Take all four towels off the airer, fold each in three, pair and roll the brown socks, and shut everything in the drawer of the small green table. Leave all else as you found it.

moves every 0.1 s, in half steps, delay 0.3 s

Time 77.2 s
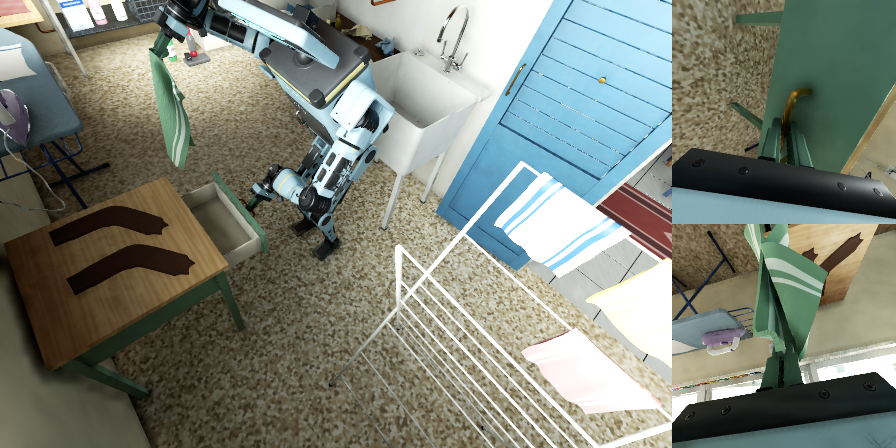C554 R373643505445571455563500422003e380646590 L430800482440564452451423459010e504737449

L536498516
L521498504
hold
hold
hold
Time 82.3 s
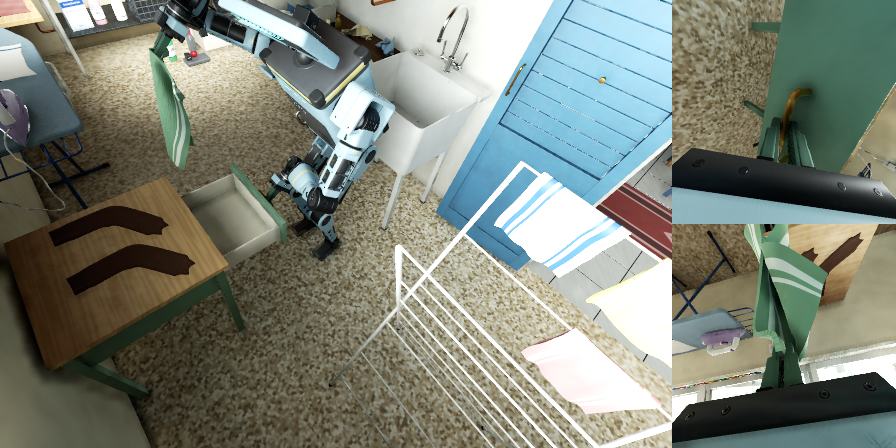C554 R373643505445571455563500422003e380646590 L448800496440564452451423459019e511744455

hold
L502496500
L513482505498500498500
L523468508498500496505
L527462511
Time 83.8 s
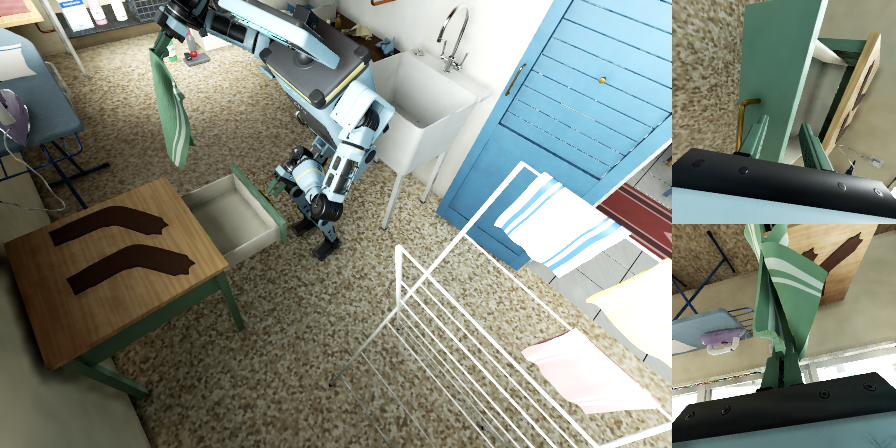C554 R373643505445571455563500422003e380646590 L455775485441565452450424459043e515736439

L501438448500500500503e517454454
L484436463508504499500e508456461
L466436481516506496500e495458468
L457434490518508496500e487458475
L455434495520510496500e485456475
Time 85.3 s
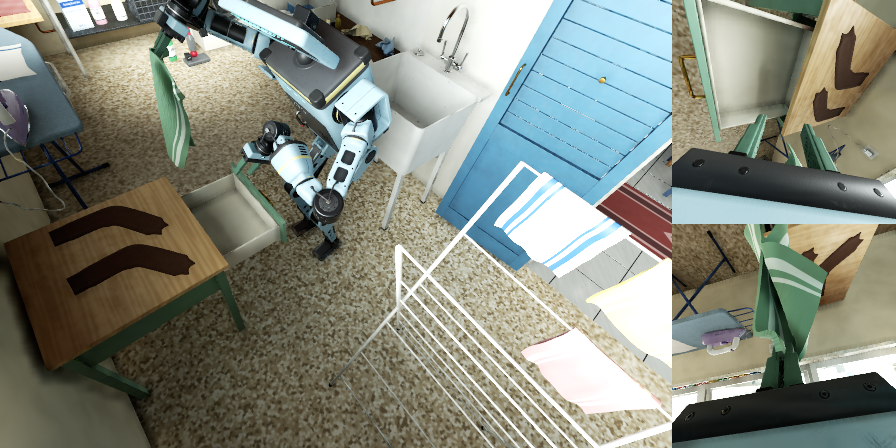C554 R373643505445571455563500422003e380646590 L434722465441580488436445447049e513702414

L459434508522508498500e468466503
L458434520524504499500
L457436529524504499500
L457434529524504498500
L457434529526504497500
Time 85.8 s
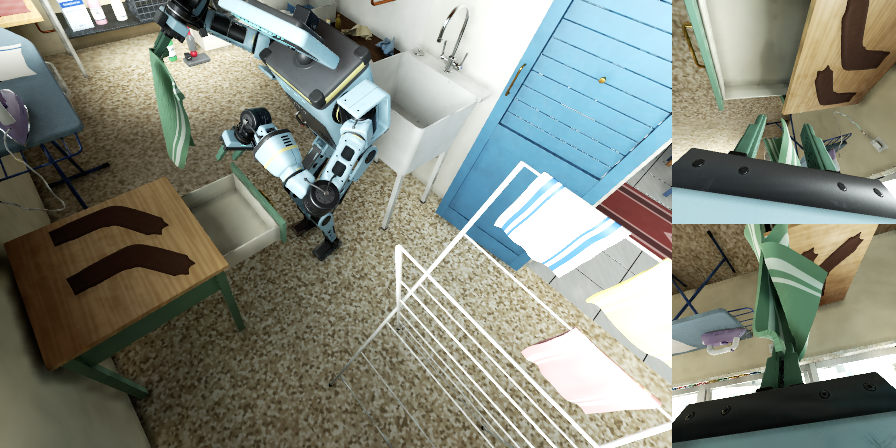C554 R373643505445571455563500422003e380646590 L423704465444583508429458443049e506692414

L457434529526502499500
L457434529524502499500
L459434528524504498500
L459434528524504498500
L457434529524504499500
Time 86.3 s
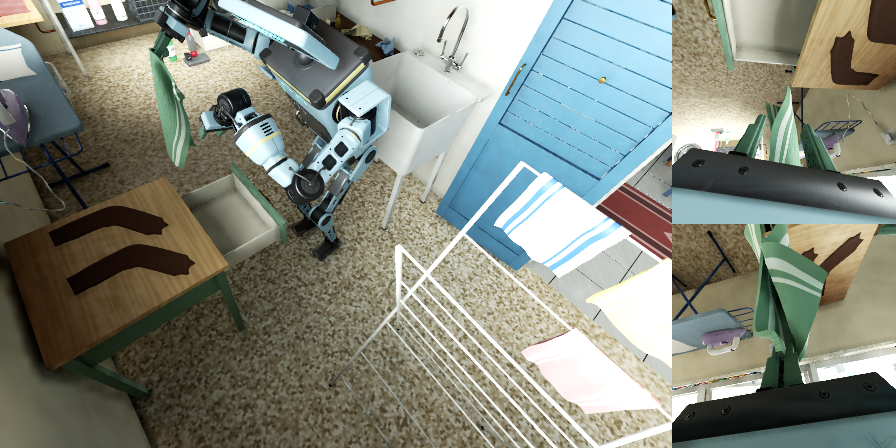C554 R373643505445571455563500422003e380647590 L411686473447579530426474438049e493686420

L457432529524504499500
L457434529526502499500
L457432529526502499500
L461438526522504500500
L476460517514502499500
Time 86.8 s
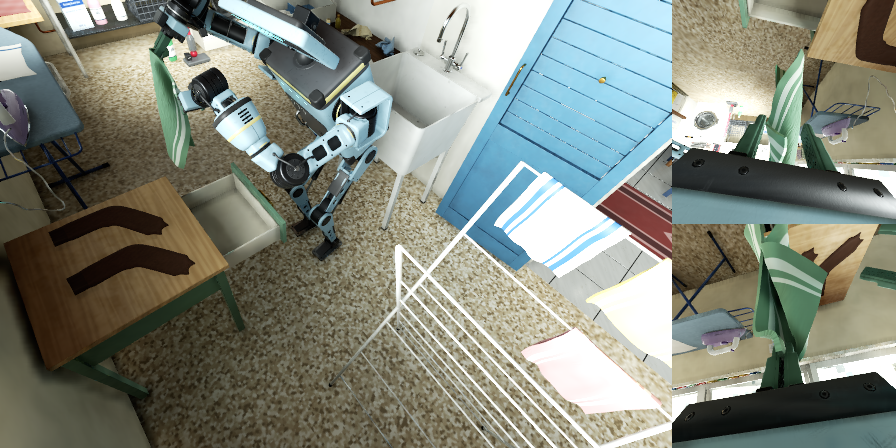C554 R373643505445571455563500422003e380647590 L400668481450572549423490437049e481678428

hold
hold
hold
hold
hold
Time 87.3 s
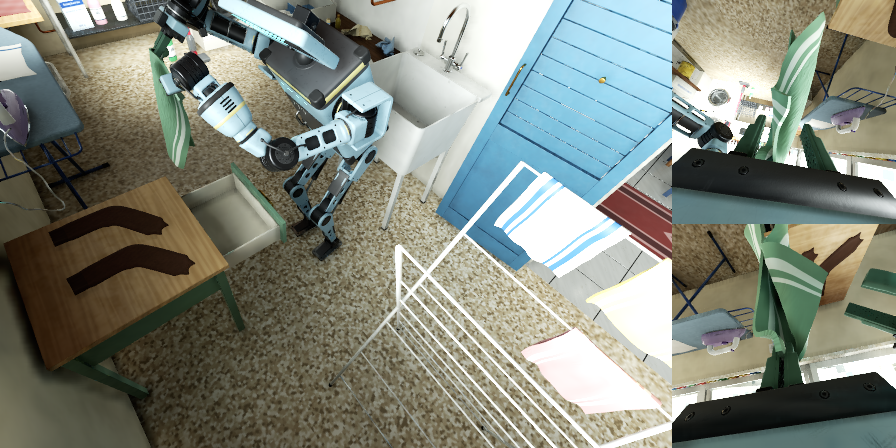C554 R373643505445571455563500422003e380647590 L392656486453564561422501437049e474672436

hold
hold
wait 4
L492508503510508503497
L485518508521516506494
L483524510525518505500
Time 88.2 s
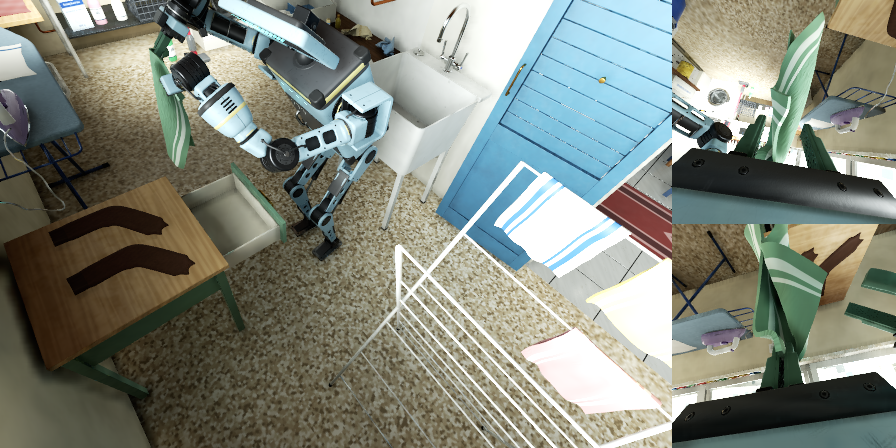C554 R373643505445571455563500422003e380647590 L392656486452564560422501437049e474672435

L483520510525518505497
L485520510525518507500
L485520510525518505496
L486518518514512503500
L487514526504504502497
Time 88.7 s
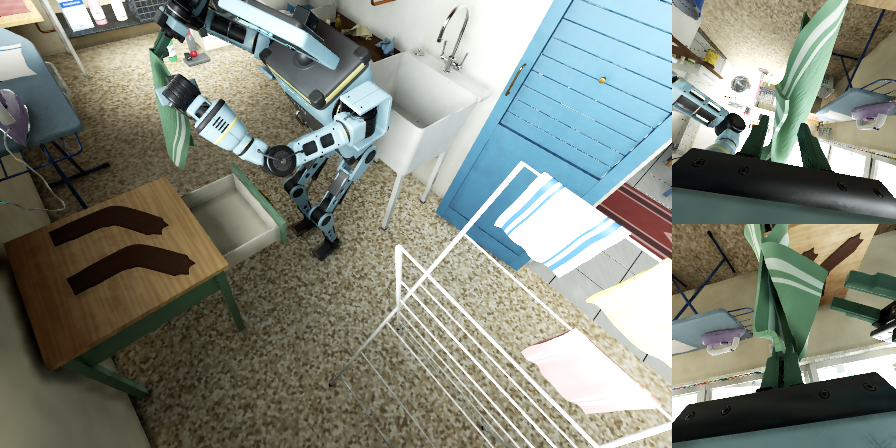C554 R373643505445571455563500422003e380647590 L388660488460548578414508450040e472680438

L487512530
L489514529500500500497
L487516530
L489514527
L494508517
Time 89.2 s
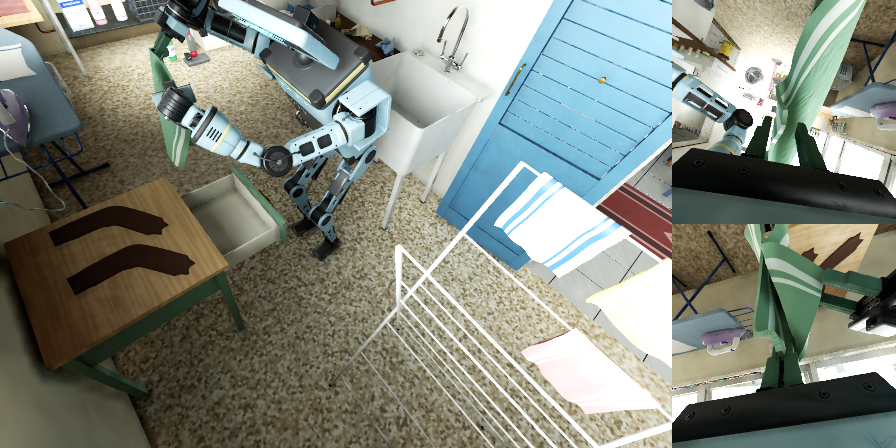C554 R373643505445571455563500422003e380647590 L385664494464540584410510457030e469685444

hold
hold
hold
L500500500500498500470
hold
L500500500500500500500
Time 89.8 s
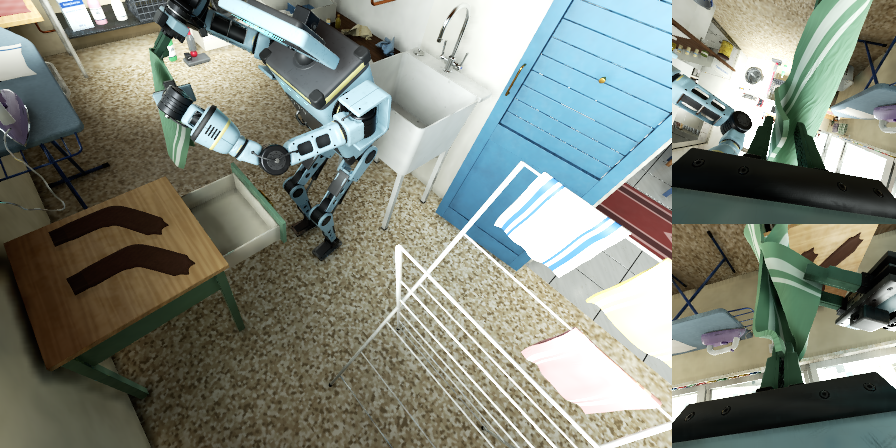C554 R373643505445571455563500422003e380647590 L383667498464540584410510457030e468686447

hold
hold
hold
hold
hold
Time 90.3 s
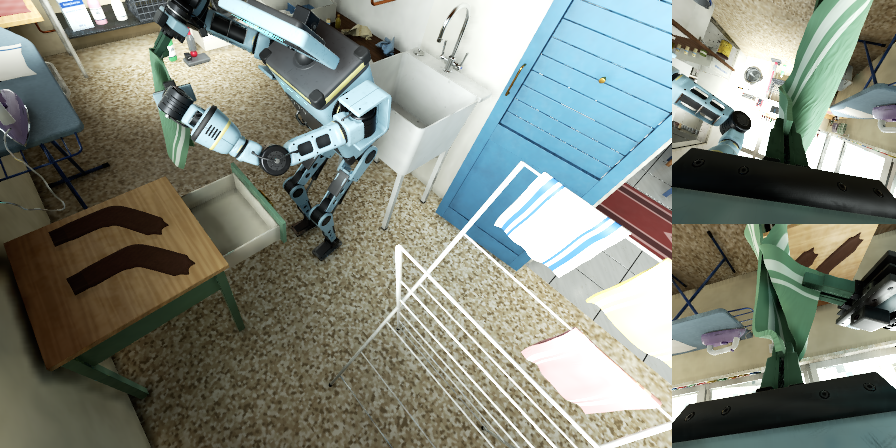C554 R373643505445571455563500422003e380647590 L383667498464540584410510457003e468687446

hold
hold
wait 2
R507510489502490504500 L509506487492498499500e510494483
R512522481507480507500 L515512474484494500500
R516526476507476509500 L521514468480492500500
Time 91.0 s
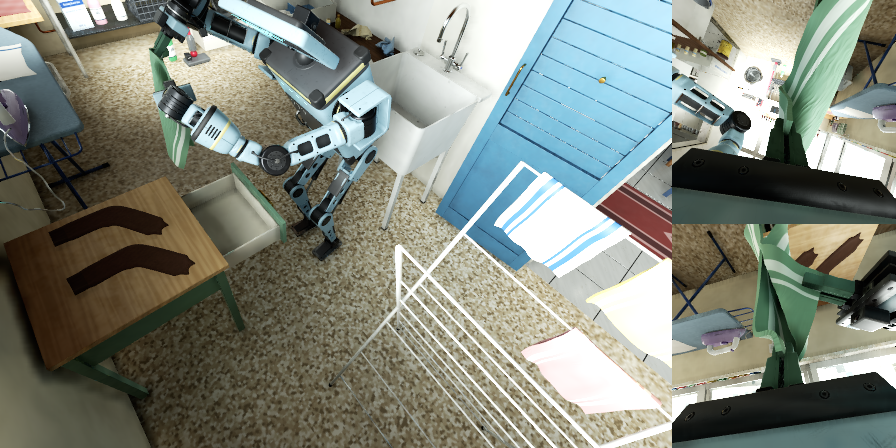C554 R373643505445571455563500422003e380647590 L383667498464540584410510457003e468687446

R515526474507474509500 L521514468480494500500
R516526476507474509500 L521514468480494500500
R516526476507474509500 L519514468480492500500
R516526476509474509500 L521514468480492498500
R516526476509474509500 L521512468480494498500
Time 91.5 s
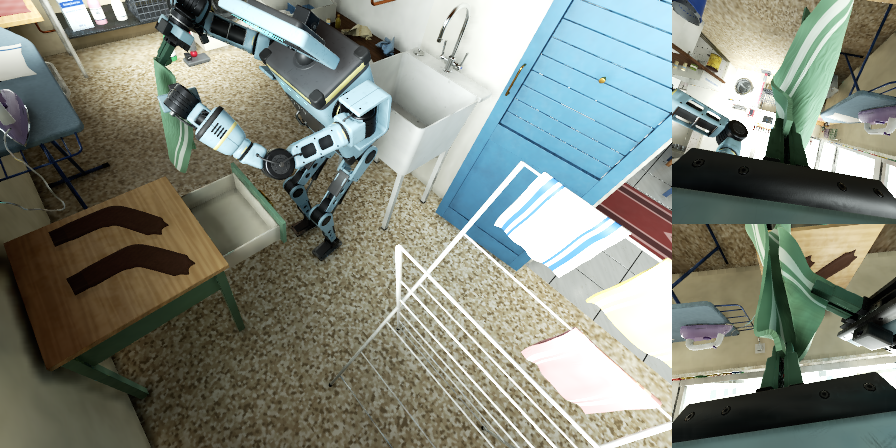C554 R376648501449570450575507434003e379649589 L387670492460551576413504452003e472686440

R516526476507474509500 L521512468480494500500
R516526476507474509500 L519514470480492500500
R516526476507474509500 L521512470480492500500
R516526476507474509500e498508498 L521512468480492500500
R516526478507474509500 L521512468480494500500
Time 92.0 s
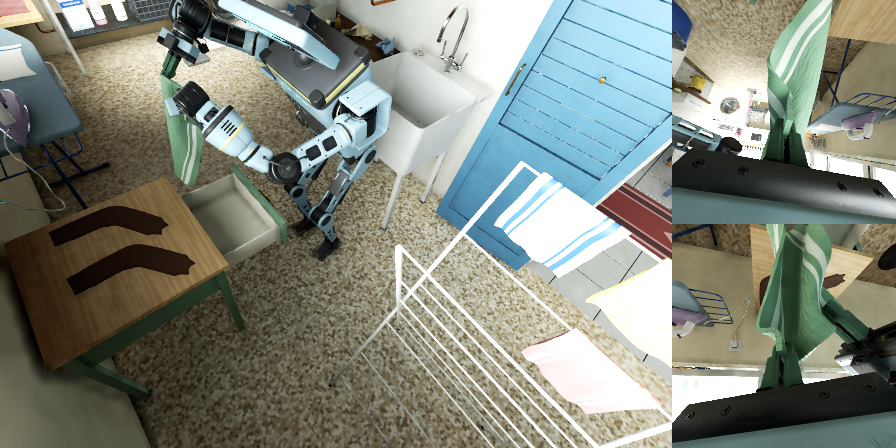C554 R380655494456569443587519455003e378653587 L392673483456564563416495446003e477684433

R516526478507474509500 L521512468482494500500
R518528478507474509500 L521512466480492500500
R518526476507474509500 L521512468480492500500
R516526476507474509500 L521512468480492500500
R516526478509474509500 L521512468480494498500e524486479
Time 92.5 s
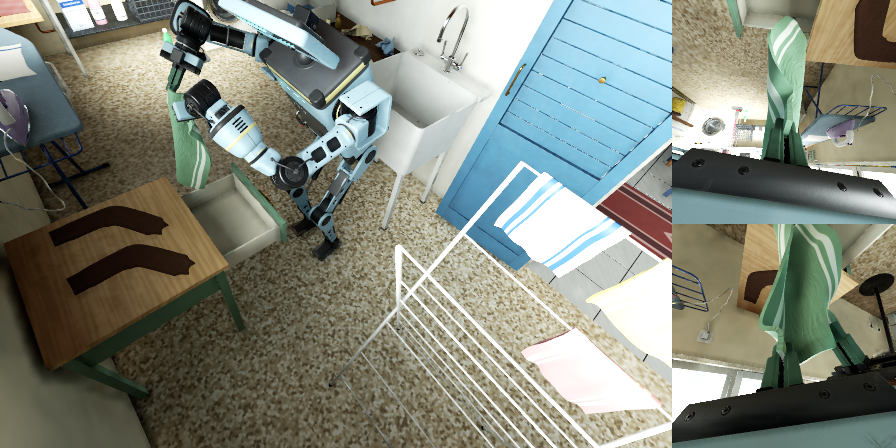C554 R384662488464570439593529478003e377656586 L398677475452574547420485442003e482683427

R516526478507474509500 L521512468480494498500
R516526478507474509500 L521510468480492500500
R516528478507476509500 L521510468480492500500
R516528478507476511500 L521510466480494500500
R516528478507474509500 L521510466480494500500
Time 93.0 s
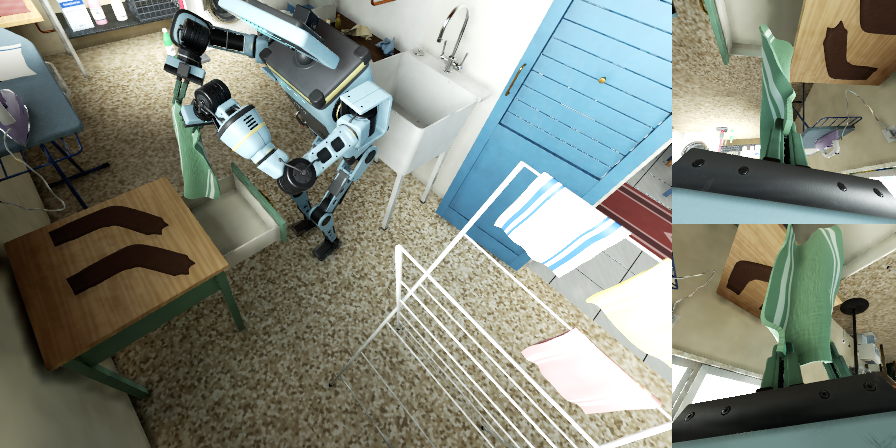C554 R389669482472572436592538503003e376660582 L404680466450582529424474441003e488680422

R516526478509474509500 L521512468480492500500
R516526478509474509500 L523512467482492500500
R518526478507474509500 L523510467482492500500
R516528478507476509500 L521510466480492500500
R516528480507476509500 L521510468480494498500
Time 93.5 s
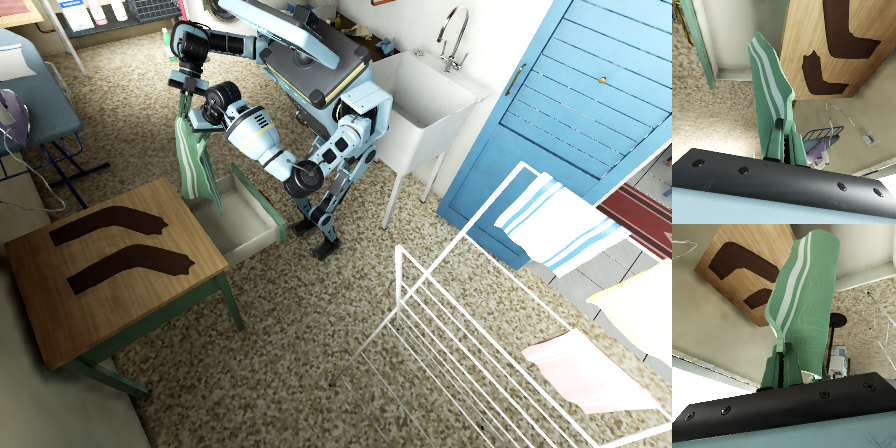C554 R393677476481574436585545527003e376663578 L409683457448585510428463441003e494678418

R516526480507474509500e502500484 L523508467480494498500
R514524480507476509500e502502484 L521508470480494500500
R509514487505484506500e503502486 L512504481488494501500
L503502494
hold
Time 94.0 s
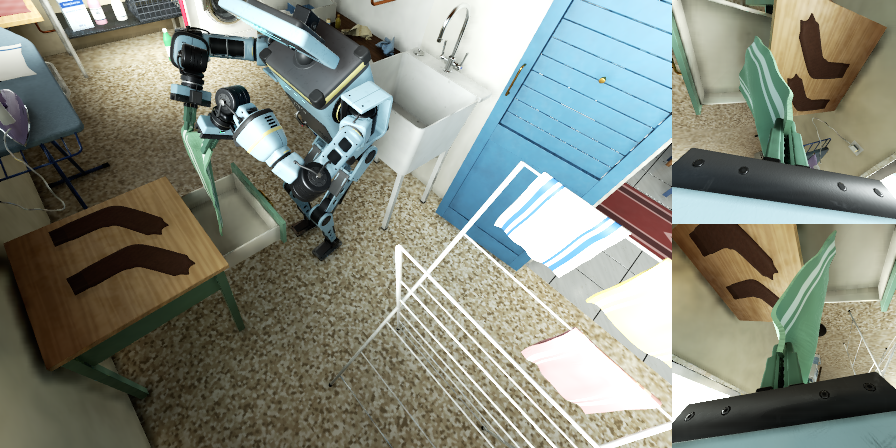C554 R397684470489577438572549549003e377665572 L415686448449586491431453444003e499677415

hold
hold
hold
hold
R502500502
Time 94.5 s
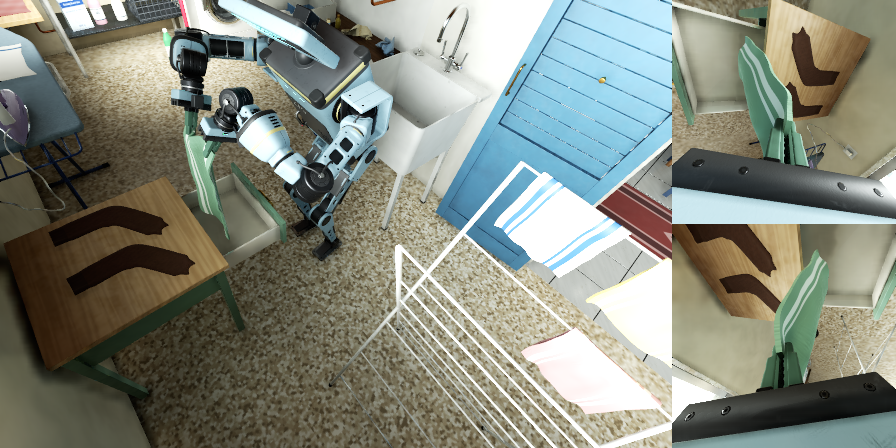C554 R398686468492578439567550555003e377665571 L417686445449585485433450445003e500676414

hold
hold
hold
hold
hold
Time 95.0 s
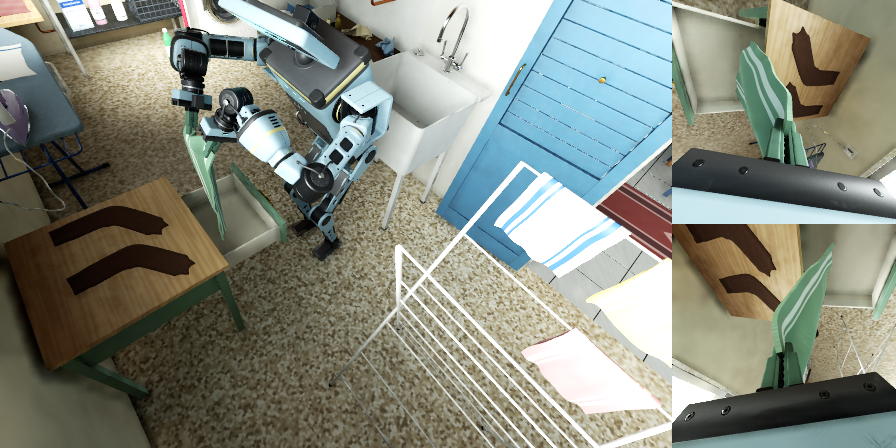C554 R399686468492578439567550555003e377665571 L417686445449585486433450445003e500676414

hold
hold
hold
R498504498 L500502498
R491518495504500498500 L495516492504500496500
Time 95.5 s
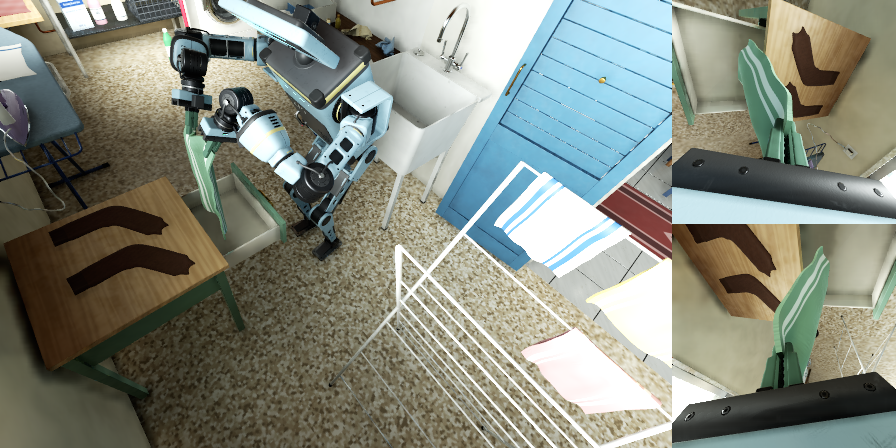C554 R399686468492578439567550555003e377665571 L417686445449585486433450445003e500676414

R485532492509500493500 L488532485507500491500
R481540488511502491500 L484540484507500489500
R479540488511502491500 L484538484507500491500
R481538488511500491500 L486538483509500491500
R481538490511500491500 L488538483509500489500
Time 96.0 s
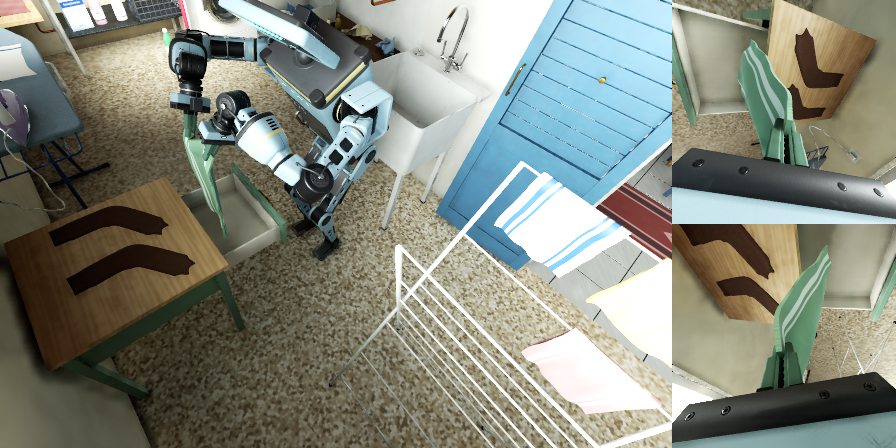C554 R397689467494580441569547556003e377667570 L415690444452587488431454444003e500678414

R481538490511502491500 L486538481509500489500
R481540488511502491500 L486538481509500489500
R481540488511502491500 L486538483509500489500
R481538490511502493500 L488538485507500491500
R487534493 L491536491503500494500
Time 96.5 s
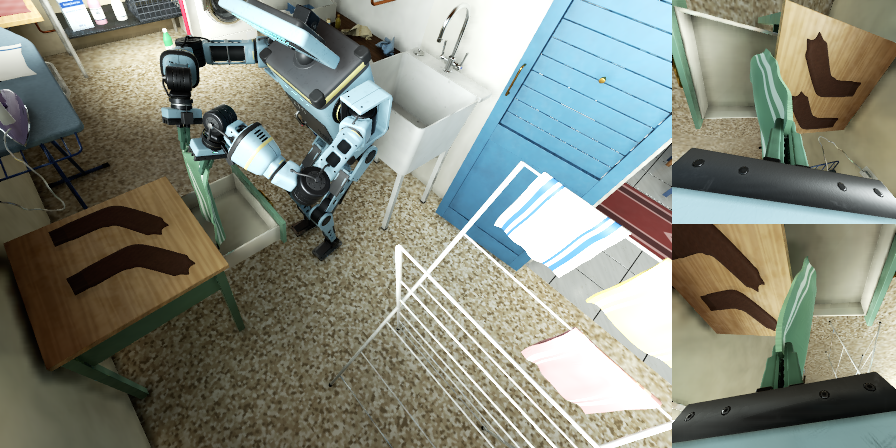C554 R391700464500586450573534559003e378671565 L411700439461592495427466441003e498682416

R494532497502500498500e500508500 L495532494502500498500
R498532498 L498530496
R500532500 L500532500
R509532507 L511532507e514512495
R520534516 L520532516
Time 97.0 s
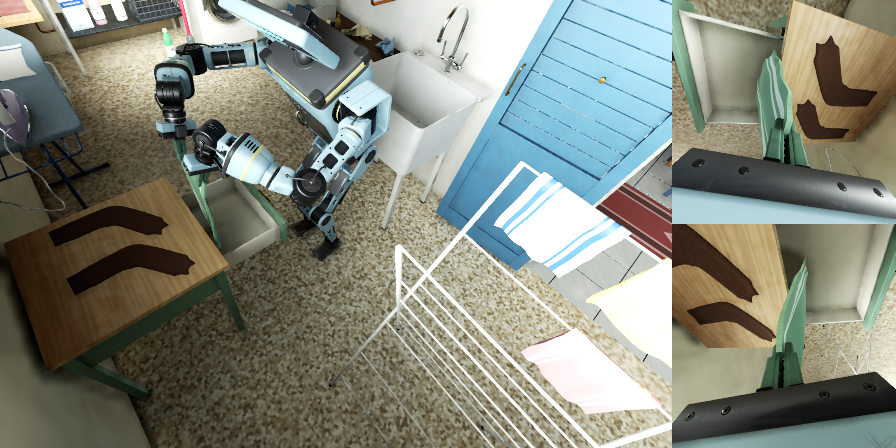C554 R388710461505590456575526561003e379675561 L408710436467594500425474439003e496686417

R526532521 L526532521
R526532521 L526534521
R526534521 L526534519
R526534521 L526534521
R527534523 L526532521
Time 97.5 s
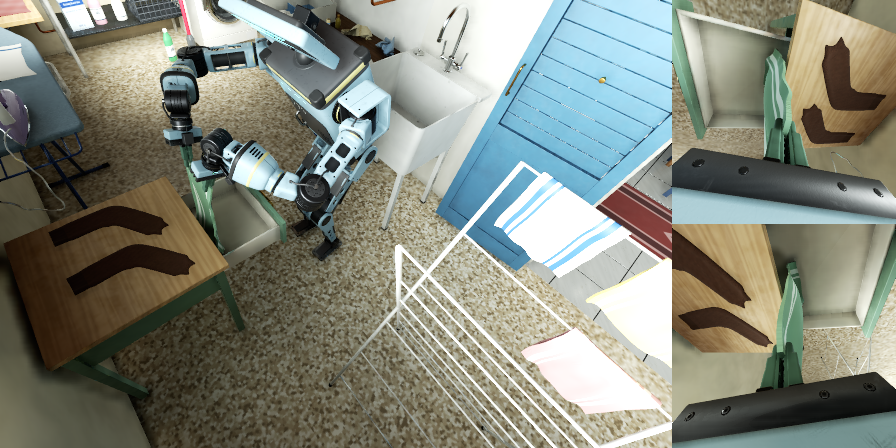C554 R391719464505589456575526560003e378679564 L412719439467594500425473439003e500691416

R527534523 L527534523
R528532521 L527534523
R528532521 L528534521
R526534521 L528532521
R524532522 L524530522
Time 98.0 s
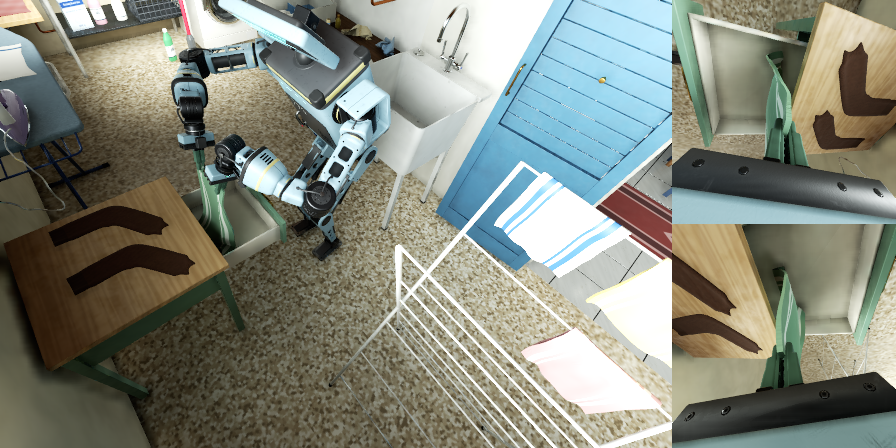C554 R398728470504589456575526560003e378684569 L419728444467594500425473439003e506697415

R515518512 L515520512
hold
R500500500 L500500500
hold
hold
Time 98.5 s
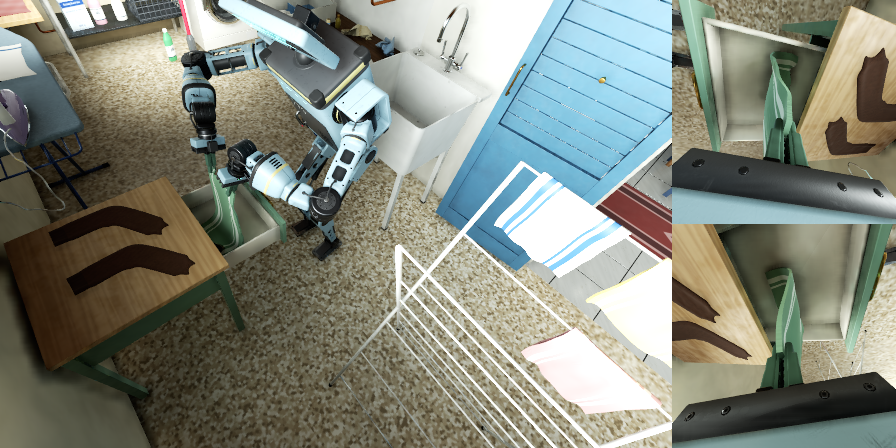C554 R404735475504589456575526560003e378689573 L425736449467594500425473439003e511702415

R500500500
hold
hold
hold
hold
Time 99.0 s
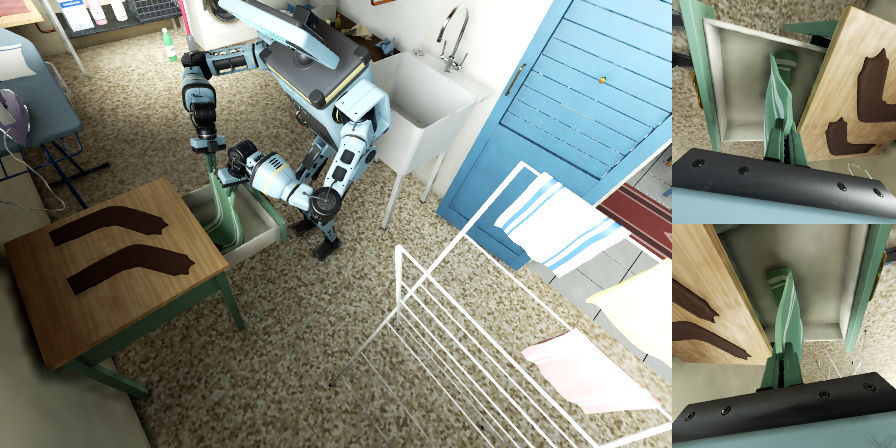C554 R404735475505590456575526560003e378689573 L425736449467594500425474439003e511702415

hold
hold
hold
hold
hold
